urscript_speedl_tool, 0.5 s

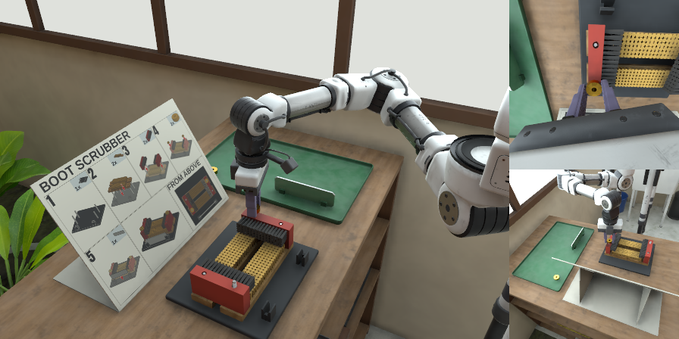R -13 619 781, 0 100 0, -23 0 -97, 27. Base. Camera 729, -1 55 83, 100 2 0

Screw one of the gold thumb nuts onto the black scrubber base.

speedl(in_tool([-0.002, 0.000, 0.010, 0.00, 0.00, 0.38]), a=5)
rq_move(254)
set_base([0.000, 0.000, 0.000])
